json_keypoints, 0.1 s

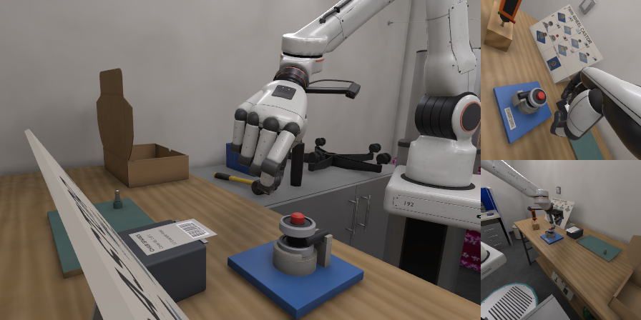R 572 -255 135, 14 -15 -98, 96 26 10, 20, tips 24 37 155, 24 96 157, 9 63 102, -14 56 88, -30 55 80. Base. Camera 1014 -46 291, -84 -51 -21, -52 85 3
{"arm": {"points": [556.0, -237.4, 253.0, 553.0, -260.6, 133.6, 591.9, -250.3, 137.4], "thumb": [23.6, 37.4, 155.1], "index": [23.9, 95.7, 156.7], "middle": [9.2, 62.5, 101.6], "ring": [-13.7, 56.2, 88.1], "little": [-30.5, 54.9, 79.8]}, "base": [0.0, 0.0, 0.000]}

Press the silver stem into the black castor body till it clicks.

{"arm": {"points": [550.5, -295.9, 254.9, 547.9, -305.7, 133.7, 587.4, -304.2, 139.3], "thumb": [23.8, 37.2, 154.8], "index": [23.6, 96.1, 156.7], "middle": [9.3, 62.2, 104.7], "ring": [-13.8, 55.4, 91.1], "little": [-29.7, 54.3, 82.4]}, "base": [-0.1, -0.2, 0.000]}
